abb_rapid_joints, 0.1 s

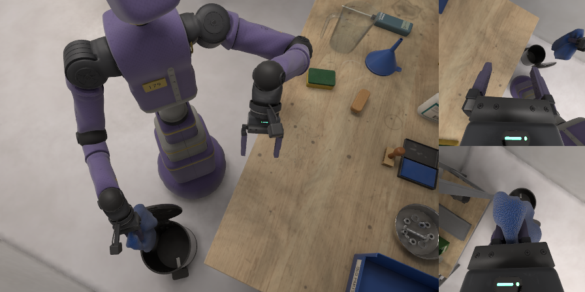R joints 14 25 -7 95 -159 70 15, 422 -240 863, 54 -1 -84, -10 -99 -5, 16. L joints 60 61 -33 130 -109 86 32, 377 159 1129, 61 -28 -74, -42 -91 0, 68. Torso joints 418. Camera 548 -5 1723, -34 12 -93, 36 93 -1
T_ROB_R: MoveAbsJ [14.4,24.6,-6.8,94.7,-159.4,70.1,15.1], vmax, fine, tool0;
T_ROB_R: g_MoveTo 16.5;
T_ROB_L: MoveAbsJ [59.9,60.6,-32.6,130.0,-109.3,85.8,31.7], vmax, fine, tool0;
T_ROB_L: g_MoveTo 67.6;
Set_torso [418.4];

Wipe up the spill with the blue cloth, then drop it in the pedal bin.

T_ROB_R: MoveAbsJ [14.8,21.4,-9.0,82.3,-164.1,60.2,16.2], vmax, fine, tool0;
T_ROB_R: g_MoveTo 8.5;
